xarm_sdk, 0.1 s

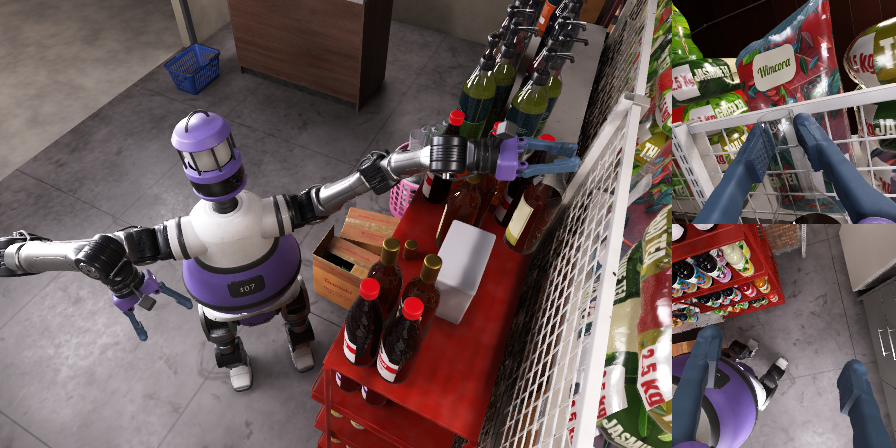R 402 -174 1422, 27 29 -92, 29 -93 -21, 100. L 509 623 1787, 49 85 18, 87 -50 -1, 19. Camera 928 51 2326, -58 19 -79, 30 95 1
right.set_servo_cartesian([401.9, -174.2, 1421.9, -167.2, -19.8, 13.0])
right.set_gripper_position(850)
left.set_servo_cartesian([508.9, 623.4, 1787.5, -3.2, -79.5, -116.5])
left.set_gripper_position(161)

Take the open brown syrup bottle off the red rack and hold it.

right.set_servo_cartesian([399.3, -155.5, 1434.3, -164.2, -25.2, 15.4])
left.set_servo_cartesian([488.6, 618.7, 1813.7, -3.9, -78.6, -121.6])
left.set_gripper_position(2)
